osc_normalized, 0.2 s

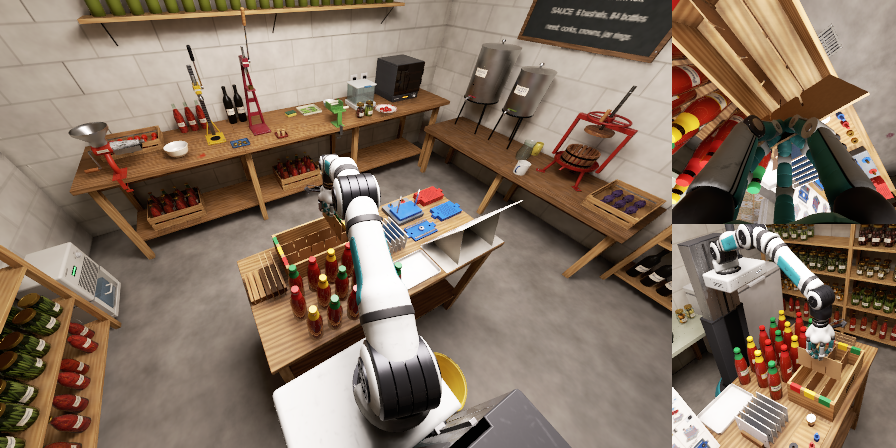R 742 -217 252, 0 1 -100, -1 -100 -1, 10, tips 0 -9 145, 11 -3 148, 8 12 147, -8 12 146, -11 -3 147. Base. Camera 16 146 1010, 61 -33 -72, -47 -88 0

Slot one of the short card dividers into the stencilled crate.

[0.013, -0.062, -0.009, 0.003, 0.003, 0.008, 1.00, 0.000, 0.000, 0.000, 0.000, 0.000, 0.000, 0.000, 0.000, 0.000, 0.000, 0.000, 0.000, 0.000, 0.000, 0.000, 0.000, 0.000, 0.000]
